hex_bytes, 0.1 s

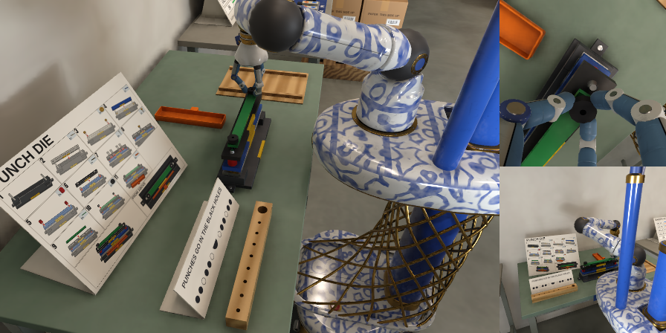R 6 577 995, 1 100 0, 99 -1 -11, 20, tips 0 -17 145, 16 8 146, -12 14 145. Base. Camera 1530, 0 66 75, 100 0 0

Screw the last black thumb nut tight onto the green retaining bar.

7F48068007FB7F2959F658008008007FF80C8007F57F4800800800800
